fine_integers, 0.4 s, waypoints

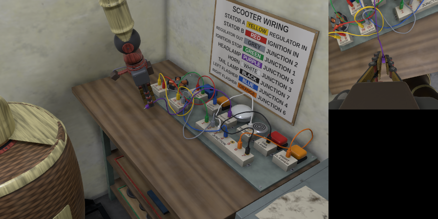R 73 -576 130, 1 -33 -95, -86 47 -17, 11. Base. Camera -707 133 806, 58 -59 -56, -71 -71 0
7275,-57579,13021,14752,-25595,4378,1087,0,0,0

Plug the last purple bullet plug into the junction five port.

-7210,-61252,14989,13718,-21040,4811,0,-3,3,0
